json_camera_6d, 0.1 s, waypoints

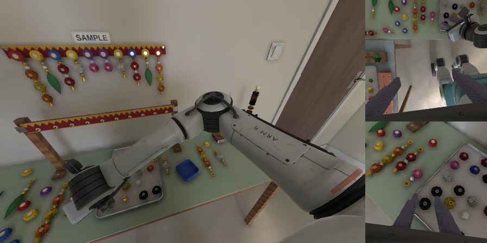R -272 266 426, -39 55 74, 63 -43 64, 41. L -323 129 46, 0 84 55, 90 -24 36, 128. Head -26 33. Camera 511, 0 -84 -55
{"right": {"position": [-0.272, 0.266, 0.426], "rotation": [-0.671, -0.719, 0.180, 0.633, -0.429, 0.645], "gripper": 0.041}, "left": {"position": [-0.323, 0.129, 0.046], "rotation": [-0.431, -0.496, 0.753, 0.902, -0.237, 0.360], "gripper": 0.128}, "head": [-0.446, 0.583]}

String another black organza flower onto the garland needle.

{"right": {"position": [-0.272, 0.285, 0.439], "rotation": [-0.670, -0.720, 0.181, 0.633, -0.428, 0.644], "gripper": 0.041}, "left": {"position": [-0.323, 0.129, 0.046], "rotation": [-0.436, -0.495, 0.752, 0.900, -0.240, 0.364], "gripper": 0.128}, "head": [-0.443, 0.583]}
